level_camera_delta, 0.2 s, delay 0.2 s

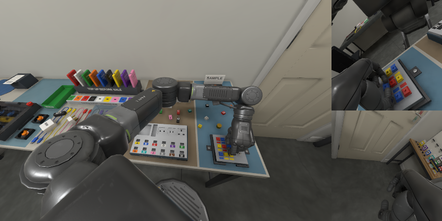R 552 378 -105, 0 100 0, 75 0 66, 10, tips 18 29 107, 18 65 108, 7 43 74, -10 40 66, -21 39 59. L 232 481 174, -6 99 -13, 18 14 97, 4, tips 18 -33 107, 19 -59 109, 7 -44 68, -10 -42 60, -21 -40 55. Base. Head 37 46. Camera 501, -5 77 63, 100 7 0

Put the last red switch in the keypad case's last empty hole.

R500500500500500500501t500500500i500500500m500500500r500500500l500500500 L499492500500500500506t500504500i499494500m500501504r500502503l500501503 B500500500
